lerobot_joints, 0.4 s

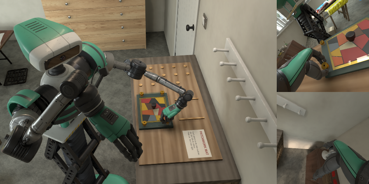R joints 120 43 -66 65 -103 106 -160, 509 -307 690, 0 0 -100, 100 0 0, 96, tips 15 -12 123, 21 106 124, 4 106 125, -13 107 122, -28 104 102. L joints 44 45 -51 52 89 -104 -139, 392 376 63, -4 -2 -100, 75 66 -5, 24, tips 16 -26 125, 24 -66 126, 6 -64 125, -10 -42 56, -22 -41 51. Torso joints 441. Base. Camera 797 -716 1319, -36 66 -66, 89 45 -4
{"right_j1.pos": 120.3, "right_j2.pos": 42.7, "right_j3.pos": -65.7, "right_j4.pos": 65.2, "right_j5.pos": -103.3, "right_j6.pos": 105.7, "right_j7.pos": -160.5, "right_grip.pos": 100, "right_thumb_x.pos": 14.9, "right_thumb_y.pos": -12.1, "right_thumb_z.pos": 123.1, "right_index_x.pos": 21.1, "right_index_y.pos": 105.7, "right_index_z.pos": 124.2, "right_middle_x.pos": 3.9, "right_middle_y.pos": 106.3, "right_middle_z.pos": 125.3, "right_ring_x.pos": -12.5, "right_ring_y.pos": 106.7, "right_ring_z.pos": 121.6, "right_little_x.pos": -28.1, "right_little_y.pos": 104.4, "right_little_z.pos": 102.2, "left_j1.pos": 43.7, "left_j2.pos": 45.2, "left_j3.pos": -51.1, "left_j4.pos": 52.2, "left_j5.pos": 89.2, "left_j6.pos": -104.1, "left_j7.pos": -139.0, "left_grip.pos": 25, "left_thumb_x.pos": 16.2, "left_thumb_y.pos": -25.7, "left_thumb_z.pos": 124.6, "left_index_x.pos": 24.3, "left_index_y.pos": -65.6, "left_index_z.pos": 125.8, "left_middle_x.pos": 6.3, "left_middle_y.pos": -64.4, "left_middle_z.pos": 124.6, "left_ring_x.pos": -10.0, "left_ring_y.pos": -42.4, "left_ring_z.pos": 56.0, "left_little_x.pos": -21.7, "left_little_y.pos": -41.4, "left_little_z.pos": 50.9, "t1.pos": 441.4, "forward.pos": 0.0, "left.pos": 0.0, "turn_left.pos": 0.0}

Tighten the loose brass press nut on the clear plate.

{"right_j1.pos": 120.3, "right_j2.pos": 42.7, "right_j3.pos": -65.7, "right_j4.pos": 65.1, "right_j5.pos": -103.3, "right_j6.pos": 105.7, "right_j7.pos": -160.6, "right_grip.pos": 100, "right_thumb_x.pos": 14.9, "right_thumb_y.pos": -12.0, "right_thumb_z.pos": 123.1, "right_index_x.pos": 21.1, "right_index_y.pos": 105.6, "right_index_z.pos": 124.3, "right_middle_x.pos": 3.9, "right_middle_y.pos": 106.3, "right_middle_z.pos": 125.3, "right_ring_x.pos": -12.6, "right_ring_y.pos": 106.7, "right_ring_z.pos": 121.6, "right_little_x.pos": -28.2, "right_little_y.pos": 104.3, "right_little_z.pos": 102.2, "left_j1.pos": 21.2, "left_j2.pos": 60.2, "left_j3.pos": -35.3, "left_j4.pos": 72.2, "left_j5.pos": 107.0, "left_j6.pos": -73.4, "left_j7.pos": -97.8, "left_grip.pos": 29, "left_thumb_x.pos": 17.2, "left_thumb_y.pos": -23.7, "left_thumb_z.pos": 124.6, "left_index_x.pos": 24.2, "left_index_y.pos": -67.9, "left_index_z.pos": 125.9, "left_middle_x.pos": 6.3, "left_middle_y.pos": -66.6, "left_middle_z.pos": 124.5, "left_ring_x.pos": -10.1, "left_ring_y.pos": -42.3, "left_ring_z.pos": 55.8, "left_little_x.pos": -21.0, "left_little_y.pos": -40.6, "left_little_z.pos": 51.7, "t1.pos": 441.1, "forward.pos": 0.1, "left.pos": 0.0, "turn_left.pos": 0.0}
